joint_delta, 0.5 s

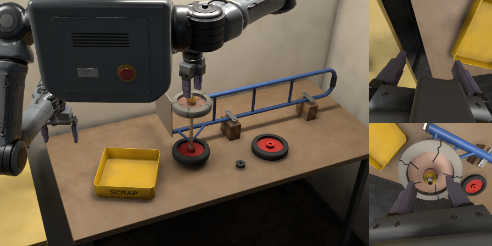R joints 91 47 -112 122 -71 -11 -73, 369 -219 323, 0 -1 -100, 83 -56 0, 58. L joints -38 5 -6 132 7 -94 0, 217 236 215, 0 0 -100, 0 -100 0, 94. Torso joints 592. Base. Camera -1124 -209 1242, 81 1 -58, 1 -100 0

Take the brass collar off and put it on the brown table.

R464494488471533470474460 L500499500500500500499500 B500500500
